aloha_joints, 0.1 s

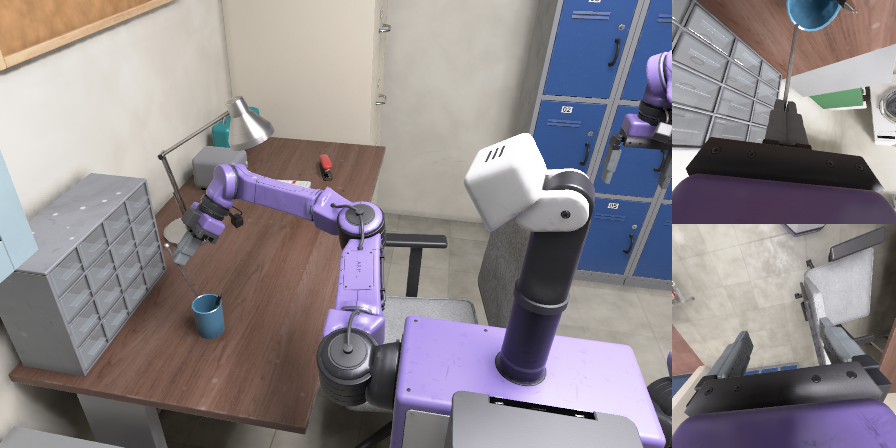R joints 152 20 39 56 93 139 145, 519 -246 1183, 0 0 -100, 0 100 0, 94. L joints 105 -1 -86 76 59 -84 91, 366 687 958, -49 48 -73, -71 -71 1, 4. Torso joints 610. Camera -494 156 1670, 82 16 -55, 20 -98 0
[1.833, -0.012, -1.508, 1.318, 1.038, -1.469, 1.595, 0.05, 2.659, 0.352, 0.679, 0.986, 1.620, 2.428, 2.535, 1.00, 0.610]

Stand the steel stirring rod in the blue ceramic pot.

[1.804, -0.091, -1.517, 1.457, 1.063, -1.408, 1.533, 0.00, 2.659, 0.353, 0.678, 0.985, 1.620, 2.429, 2.533, 1.00, 0.610]
